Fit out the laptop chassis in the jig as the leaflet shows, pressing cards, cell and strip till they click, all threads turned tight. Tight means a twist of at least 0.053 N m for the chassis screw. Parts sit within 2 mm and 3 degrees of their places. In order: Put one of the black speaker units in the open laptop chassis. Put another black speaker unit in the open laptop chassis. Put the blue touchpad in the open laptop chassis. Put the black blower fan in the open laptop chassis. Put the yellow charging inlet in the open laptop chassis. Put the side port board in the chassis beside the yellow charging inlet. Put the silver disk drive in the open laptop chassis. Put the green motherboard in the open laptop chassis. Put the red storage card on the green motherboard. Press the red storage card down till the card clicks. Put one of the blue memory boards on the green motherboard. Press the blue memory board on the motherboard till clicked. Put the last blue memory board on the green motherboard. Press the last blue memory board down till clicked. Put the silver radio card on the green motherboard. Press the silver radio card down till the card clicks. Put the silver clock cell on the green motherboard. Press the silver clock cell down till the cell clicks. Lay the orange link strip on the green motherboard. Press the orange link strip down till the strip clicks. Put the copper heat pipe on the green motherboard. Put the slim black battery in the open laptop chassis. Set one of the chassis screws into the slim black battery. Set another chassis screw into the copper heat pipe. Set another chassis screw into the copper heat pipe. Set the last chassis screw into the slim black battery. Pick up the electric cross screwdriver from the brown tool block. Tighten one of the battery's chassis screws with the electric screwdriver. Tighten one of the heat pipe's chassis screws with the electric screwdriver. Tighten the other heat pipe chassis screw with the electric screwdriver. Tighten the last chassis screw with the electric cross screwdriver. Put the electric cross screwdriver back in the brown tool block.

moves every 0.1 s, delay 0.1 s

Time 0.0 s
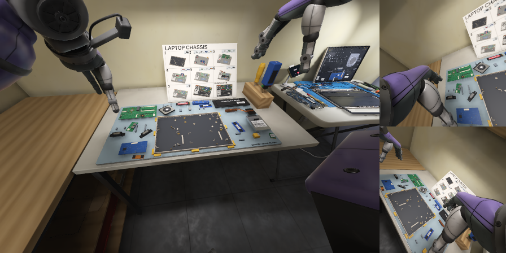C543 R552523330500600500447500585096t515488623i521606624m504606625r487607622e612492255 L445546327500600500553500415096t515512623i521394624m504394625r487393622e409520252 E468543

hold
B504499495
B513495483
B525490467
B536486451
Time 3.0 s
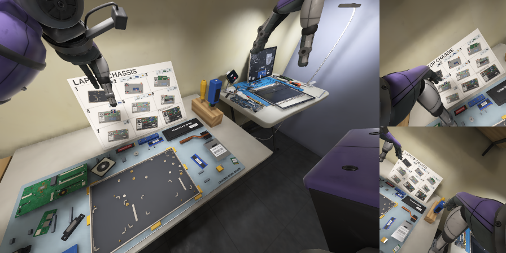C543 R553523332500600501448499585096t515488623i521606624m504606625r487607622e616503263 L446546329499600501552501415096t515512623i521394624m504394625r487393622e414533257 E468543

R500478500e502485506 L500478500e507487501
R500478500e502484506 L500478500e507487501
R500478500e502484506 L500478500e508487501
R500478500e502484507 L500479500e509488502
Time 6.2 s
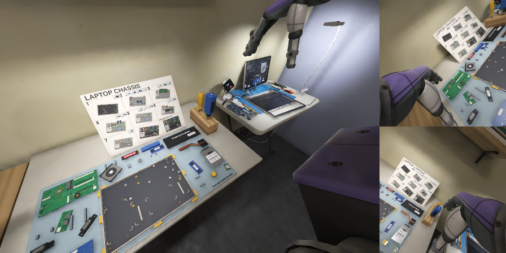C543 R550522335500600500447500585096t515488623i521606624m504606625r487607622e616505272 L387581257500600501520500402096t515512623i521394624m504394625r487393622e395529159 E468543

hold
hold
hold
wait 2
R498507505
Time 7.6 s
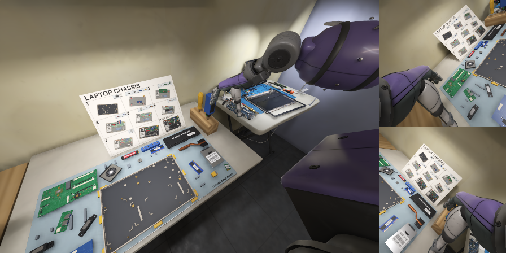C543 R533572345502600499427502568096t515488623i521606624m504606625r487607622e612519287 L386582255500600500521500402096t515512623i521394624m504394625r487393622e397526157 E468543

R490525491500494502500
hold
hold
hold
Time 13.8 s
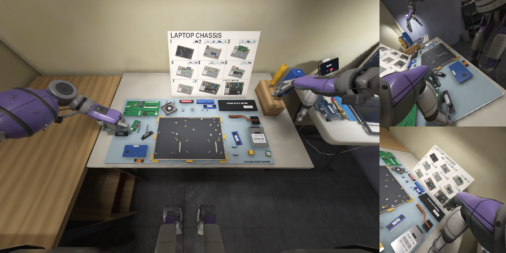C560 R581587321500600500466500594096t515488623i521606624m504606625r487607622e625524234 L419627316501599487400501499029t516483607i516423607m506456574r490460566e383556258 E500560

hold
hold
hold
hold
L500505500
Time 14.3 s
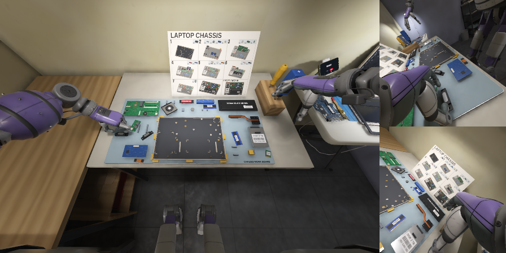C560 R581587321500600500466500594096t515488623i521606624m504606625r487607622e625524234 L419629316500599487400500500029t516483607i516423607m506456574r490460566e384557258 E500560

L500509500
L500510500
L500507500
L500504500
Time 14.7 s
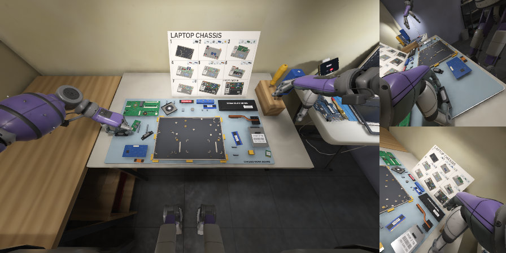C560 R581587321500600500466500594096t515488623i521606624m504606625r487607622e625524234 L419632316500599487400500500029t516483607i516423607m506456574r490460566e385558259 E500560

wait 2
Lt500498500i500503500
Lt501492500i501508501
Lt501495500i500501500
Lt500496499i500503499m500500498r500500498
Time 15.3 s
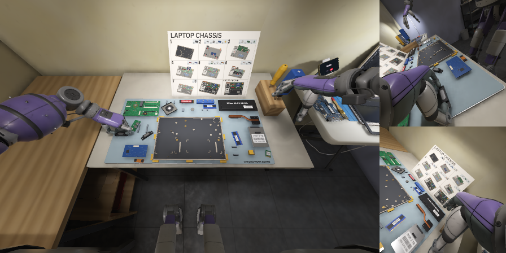C560 R581587321500600500466500594096t515488623i521606624m504606625r487607622e625524234 L419633316500599487400500500025t516481607i516426608m506456574r490460566e385558259 E500560

Lt500499500i500504500m501500500r500500499
Lm501500500
Lt501499500i500502500m500500501r500500501
Lt500500499i500502499
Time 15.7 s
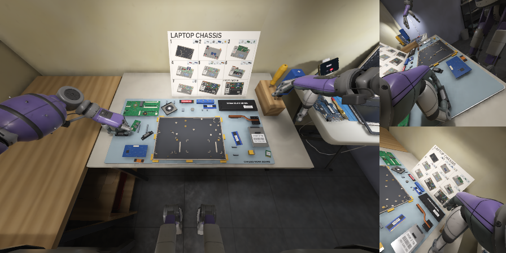C560 R581586321500600500466500594096t515488623i521606624m504606625r487607622e625524234 L419633316500599487400500500020t516478607i517429608m507456574r490460565e385558259 E500560

Lt500497498i501504498m499500498r500500498
Lt500495498i501506498m500500497r500500497
hold
Lt500494498i501507498m500500497r500500497
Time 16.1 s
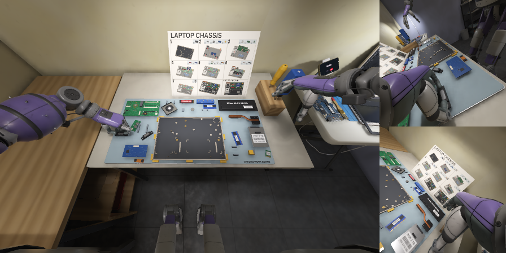C560 R581587321500600500466500594096t515488623i521606624m504606625r487607622e625524234 L419633316500599487400500500020t517478606i517430608m506456573r490460564e385558259 E500560

Lm500500497r500500497
Lm500500497
Lm500500497r500500497
L500499500
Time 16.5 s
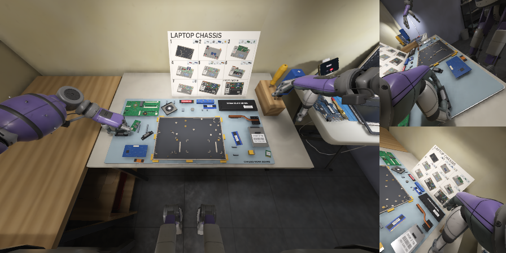C560 R581587321500600500466500594096t515488623i521606624m504606625r487607622e625524234 L419633316500599487400500500020t517478607i517430608m506456569r490460561e385558259 E500560

L501493499m500500497r500499497
L504486498
L516483492m500500497
L529485485r499499499
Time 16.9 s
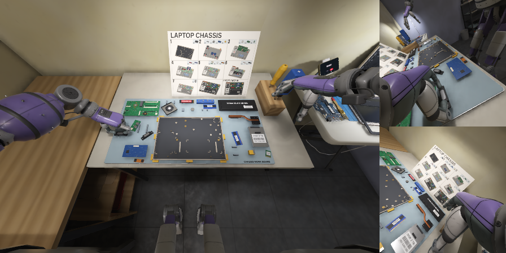C560 R581586321500600500466500594096t515488623i521606624m504606625r487607622e625524234 L420630315500599487400500500020t517478606i517429608m506456566r490459558e384557258 E500560

L540491479
L546496476499499500500m500499498r500499499e497497495
L550499475e499500498
L550499475e501503500
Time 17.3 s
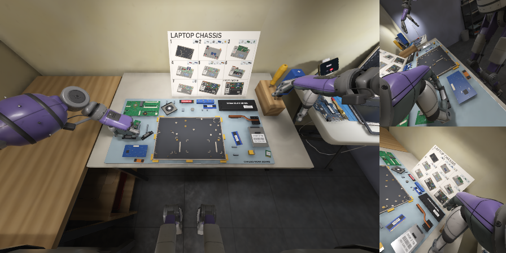C560 R581586321500600500466500594096t515488623i521606624m504606625r487607622e625524234 L435626308499599487400499499020t517478606i517429608m506456564r490458557e382555254 E500560

L550500474499499500500
L549500475
L547504476
L542507478
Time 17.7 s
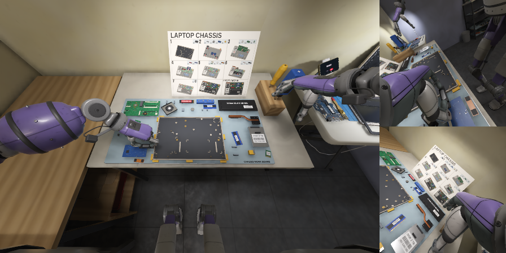C560 R581586321500600500466500594096t515488623i521606624m504606625r487607622e625524234 L455626297499599486400498498020t517478606i517429608m506455562r490457556e383558256 E500560

L530512484
L515515492
L506512497
hold
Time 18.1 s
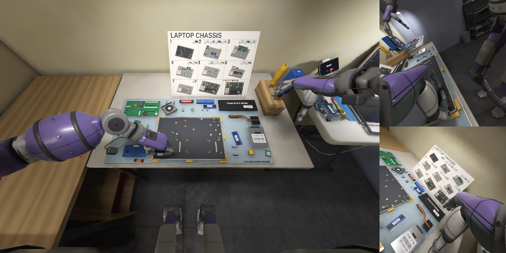C560 R581586321500600500466500594096t515488623i521606624m504606625r487607622e625524234 L468630291499599486400499498020t517478606i517429608m506455562r490457556e387564258 E500560

hold
hold
L499502501498500499500
L499503501496501498500
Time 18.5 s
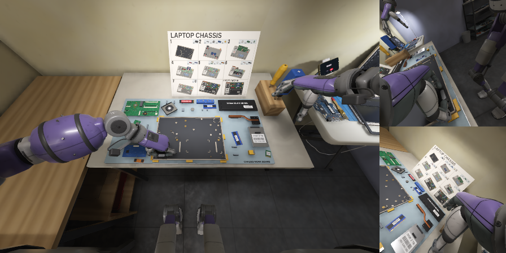C560 R581586321500600500466500594096t515488623i521606624m504606625r487607622e625524234 L469632290499599486400499498020t517478606i517429608m506455562r490457556e388565258 E500560

L500502501496501498500
hold
L500500500
hold
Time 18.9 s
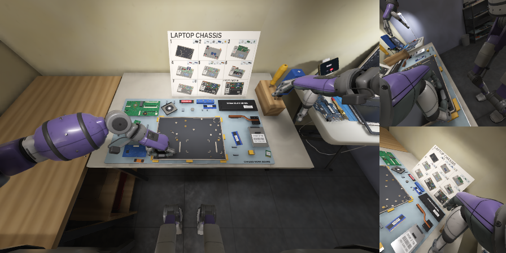C560 R581586321500600500466500594096t515488623i521606624m504606625r487607622e625524234 L469633290501598482400501499020t517478606i517429608m506455562r490457556e389566258 E500560

hold
L500501500
L500502500501500499500
L500503500
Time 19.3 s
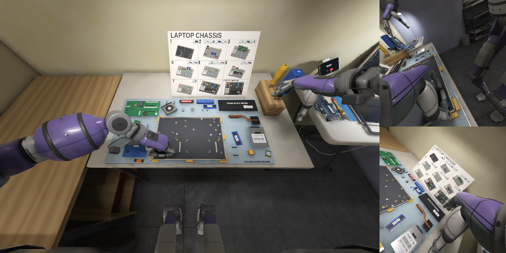C560 R581586321500600500466500594096t515488623i521606624m504606625r487607622e625524234 L469633290501598482400501499020t517478606i517429608m506455562r490457556e389566258 E500560

L500503500
L500504500
L500503500
L500502500
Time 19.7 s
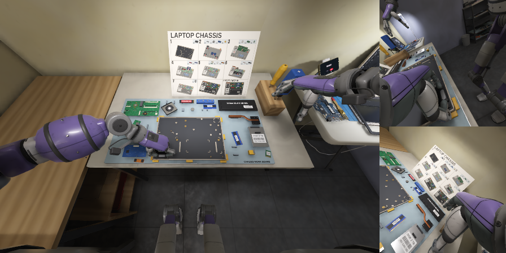C560 R581586321500600500466500594096t515488623i521606624m504606625r487607622e625524234 L469634291502598483400502499020t517478606i517429608m506455562r490457556e389566258 E500560

hold
R500500500
hold
Lt500496499i501506498
Lt500499500i500502500
Lt500501500i500499500
Lt500502500i500498500
Lt500503500i500497500
Lt499503500i499497500
Lt499505501i499495500m500501502r500501502
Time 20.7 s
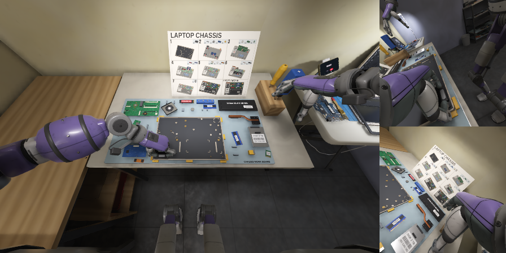C560 R581586321500600500466500594096t515488623i521606624m504606625r487607622e625524234 L469635291502598483400502499023t517479606i517428608m506455562r490457556e389566258 E500560

Lm500501506r500501505
Lt500502500m500500507r500502506
Lt499501500m500499507r500502506
Lm500500506r500501505
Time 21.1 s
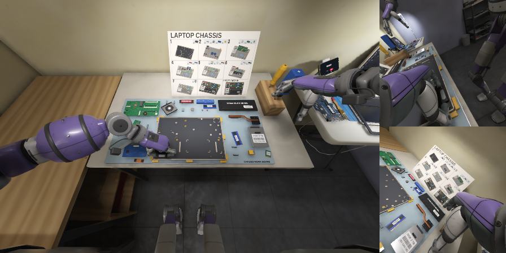C560 R581586321500600500466500594096t515488623i521606624m504606625r487607622e625524234 L469634291502598483400502499029t516483607i516423608m506456567r490459560e389566258 E500560

Lt500501500
L499499501m500501503
L496491504500498500500r500500501
L492484510500495500500
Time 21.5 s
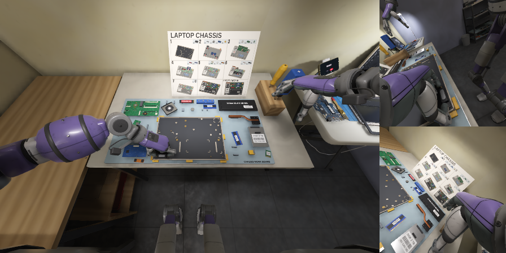C560 R581586321500600500466500594096t515488623i521606624m504606625r487607622e625524234 L469634291502598483400502499029t516484607i516423608m506456573r490460565e389566258 E500560

L484483519501486501500
L477488526502478501500
L474493529502472501500
L474496530502469501500t500499500e488484488
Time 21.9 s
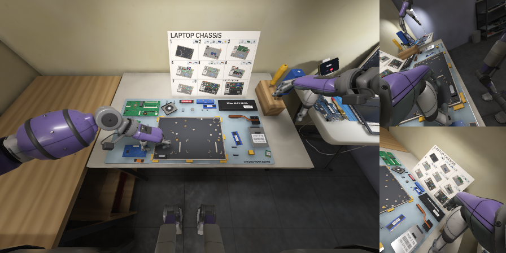C560 R581586321500600500466500594096t515488623i521606624m504606625r487607622e625524234 L463628298504599484402501481029t516484607i516423608m506457574r490460566e385561255 E500560

L474498530502470501500
L474500531502473501500
L478506525501481501500
L485510519501490501500
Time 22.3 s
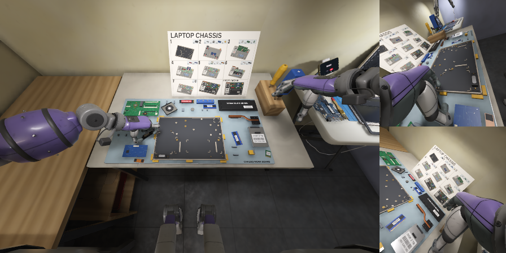C560 R581587321500600500466500594096t515488623i521606624m504606625r487607622e625524234 L452627310508599489418501442028t516483607i516423608m506457574r490460566e381556251 E500560

L493509510
L498505503
hold
hold
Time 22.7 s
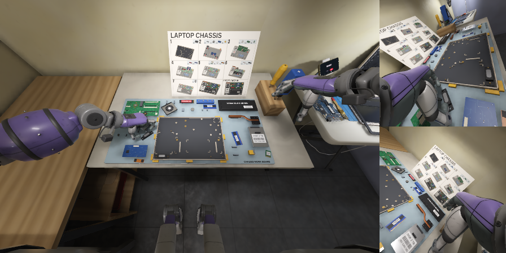C560 R581587321500600500466500594096t515488623i521606624m504606625r487607622e625524234 L448631315509599491424500435028t516483607i516423608m506457574r490460566e382557251 E500560

hold
hold
L500505500499500500500
L500510500
L500512499
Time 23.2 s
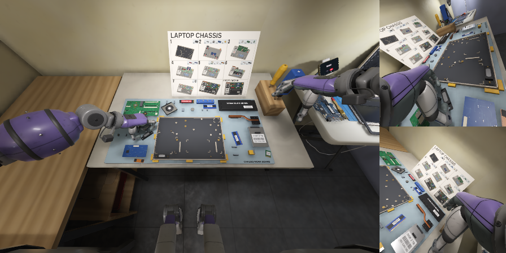C560 R581586321500600500466500594096t515488623i521606624m504606625r487607622e625524234 L448632315508599490424500435028t516483607i516423608m506457574r490460566e382558251 E500560

L500509500
L500505500
hold
L500500500
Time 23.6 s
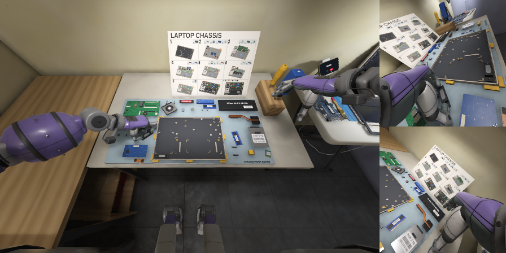C560 R581586321500600500466500594096t515488623i521606624m504606625r487607622e625524234 L448635315508599490424500435028t516483607i516423608m506457574r490460566e383559252 E500560

hold
Lt500496500i500503500
Lt501494500i501508500
Li501510500
Li501505500
Lt500501500i500501500
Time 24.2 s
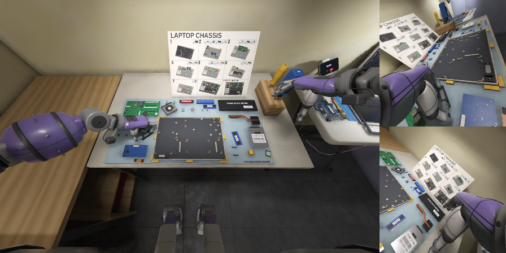C560 R581587321500600500466500594096t515488623i521606624m504606625r487607622e625524234 L448635315508599490424500435021t517479607i517429608m506457574r490460566e383559252 E500560

Lt499500499i500502499
Lt500499499i501504498m500500497r500499498
Lr500500497
Lt501496499i501505499m500500497
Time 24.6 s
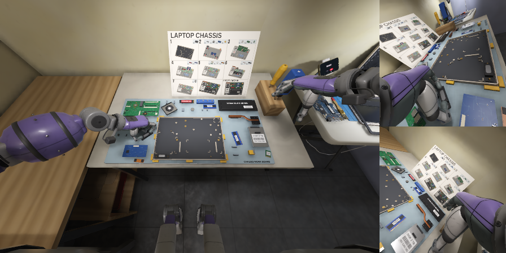C560 R581587321500600500466500594096t515488623i521606624m504606625r487607622e625524234 L448635315508599490424500435021t516479607i517431608m506457574r490460565e383559252 E500560

Lt500495499m500500497r500500497
Li500506498m500500497r500500497
L500499500t501494498i501507498m500500497
L500493500m500500497r500500497
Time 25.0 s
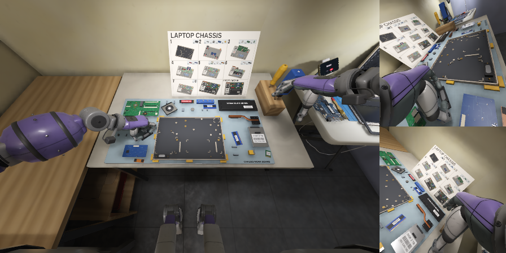C560 R581587321500600500466500594096t515488623i521606624m504606625r487607622e625524234 L448635315508599490424500435020t516479607i517430608m506456569r490459561e383559252 E500560

L503485500
L514480496500501500500t500494498i501508497m500500497r500499497
L527481491500503500500
L538487488500505500500
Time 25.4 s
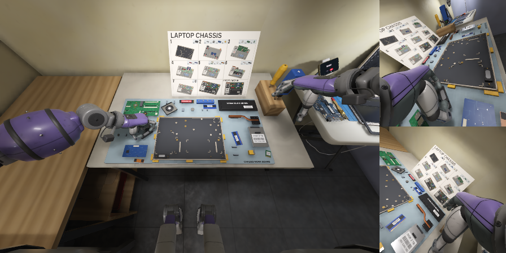C560 R581586321500600500466500594096t515488623i521606624m504606625r487607622e625524234 L450630315508599490423500436020t517478607i517430608m506456566r490459558e382558252 E500560

L545493486500508500500m500499498r500499499
L544498486500510500500e516515518
L543499486500512500500
L541499487500513500500m500499499r499499499
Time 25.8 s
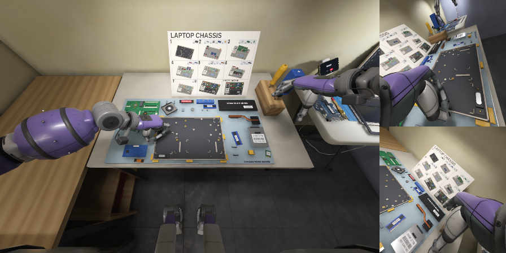C560 R581586321500600500466500594096t515488623i521606624m504606625r487607622e625524234 L467626309507599489417500444020t517478607i517430608m506456564r490458557e386563257 E500560

L541500487500513500500
L539500488500513500500
L538500488500513500500
L539500488500514500500
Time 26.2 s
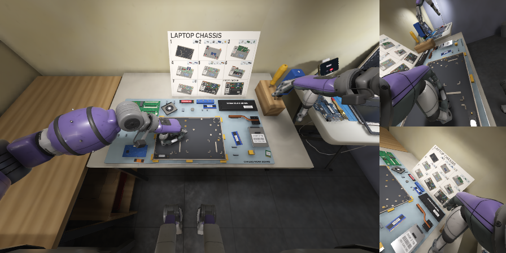C560 R581587321500600500466500594096t515488623i521606624m504606625r487607622e625524234 L484626304504599488408499460021t517478607i517430608m506455563r489457556e395569265 E500560

L540500488500514500500
L540500487500513500500
L541499487500512500500
L543500487500512500500
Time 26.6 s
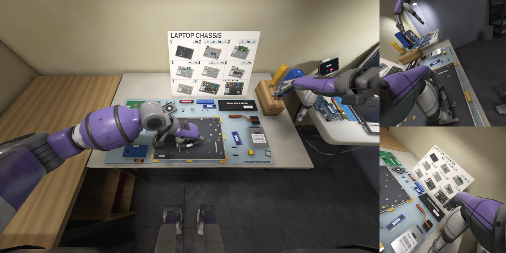C560 R581587321500600500466500594096t515488623i521606624m504606625r487607622e625524234 L500626299502599488402499479021t517478607i517430608m506455563r489457556e407575273 E500560

L544501486500511500500
L544503486500509500500e540508516
L542506486500506500500e539508512
L530512490500503500500
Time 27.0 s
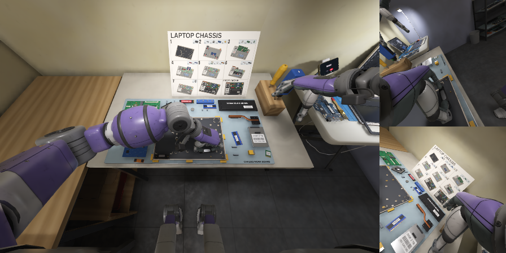C560 R581587321500600500466500594096t515488623i521606624m504606625r487607622e625524234 L518627293500599487400499495021t517478607i517430608m506455563r489457556e423579280 E500560

L517515494
L507512498
hold
L500501500501500500500
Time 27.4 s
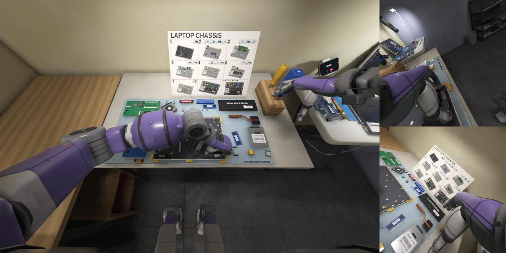C560 R581586321500600500466500594096t515488623i521606624m504606625r487607622e625524234 L527632291499599487400499498021t517478607i517430608m506455563r489457556e432582281 E500560

Lt498494497
hold
hold
L499501501496502500500
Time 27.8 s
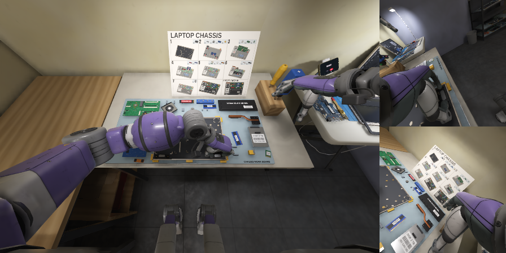C560 R581586321500600500466500594096t515488623i521606624m504606625r487607622e625524234 L527632290499599488400499498021t517478607i517430608m506455563r489457556e432582281 E500560

L499502502493503499500
L500502502492503499500
L500502501493503499500
L500501500496502499500
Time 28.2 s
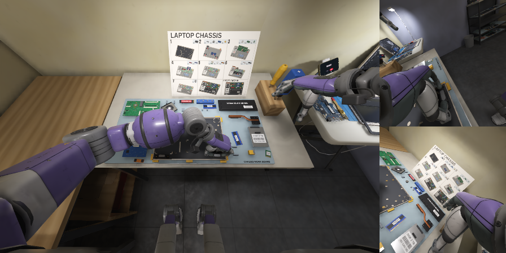C560 R581586321500600500466500594096t515488623i521606624m504606625r487607622e625524234 L527632291499598480400499501021t516478607i517430608m506455563r489457556e433582282 E500560

L500501500498501499500
hold
Lt500495498
hold
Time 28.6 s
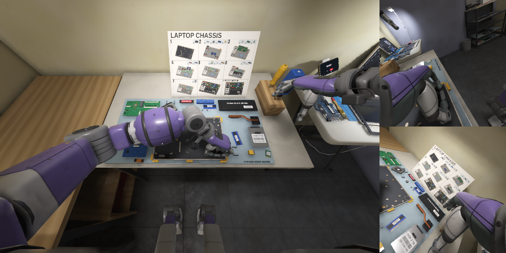C560 R581586321500600500466500594096t515488623i521606624m504606625r487607622e625524234 L527633291500597476400501503021t516478607i517430608m506455563r489457556e433582282 E500560

hold
L500500499503498500500
L500500499506496499500
L500500498507496499500
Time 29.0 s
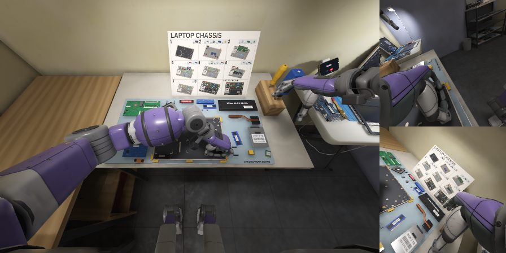C560 R581587321500600500466500594096t515488623i521606624m504606625r487607622e625524234 L527633291500597478400500502021t516478607i517430608m506455563r489457556e433582282 E500560

L500500498506497499500
L500500499504498499500
hold
hold
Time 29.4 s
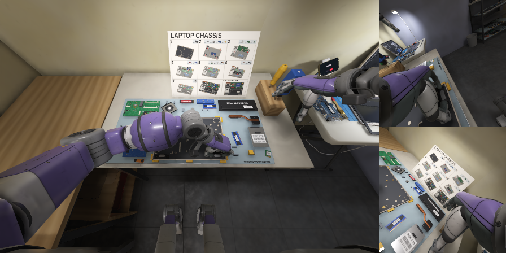C560 R581586321500600500466500594096t515488623i521606624m504606625r487607622e625524234 L527633290502599486400502498021t516478607i517430608m506455563r489457556e430583280 E500560

L500503500
L500505500
L500505500
L500503500
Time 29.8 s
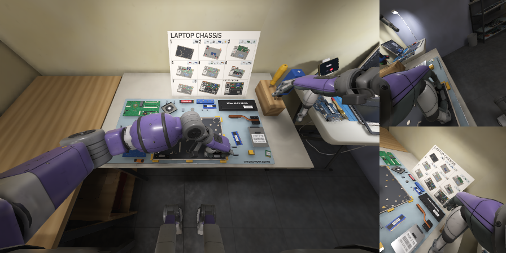C560 R581586321500600500466500594096t515488623i521606624m504606625r487607622e625524234 L527634290502599486400502497021t516478607i517430608m506455563r489457556e430583279 E500560

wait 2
Lt501497499i501504498
Lt500500501i500501500
Lt500501500i500499500
Lt499502500i499498500
Lt499503500i499497500
Lt499504500i499497500
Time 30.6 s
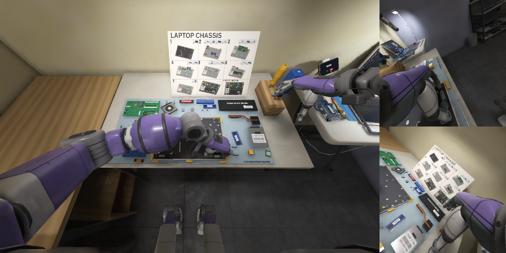C560 R581587321500600500466500594096t515488623i521606624m504606625r487607622e625524234 L527634290502599486400502497022t516479607i517429608m506455563r489457556e430584279 E500560

Lt499505500i500496500
Lt499504500
Lt499503500
Lt500502500
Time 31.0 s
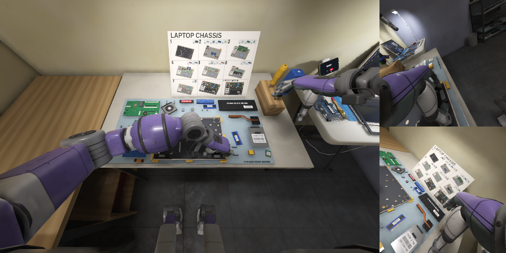C560 R581586321500600500466500594096t515488623i521606624m504606625r487607622e625524234 L527634290502599486400502497029t515484607i516425608m506455563r489457556e430584279 E500560

Lt501500500i500499500m500501502r500501502
Lt501498500m500502506r500501505
L500498501m500502507
L500494500t501498499i500500499m500501507r501501505
L500493500m500500505r501501505
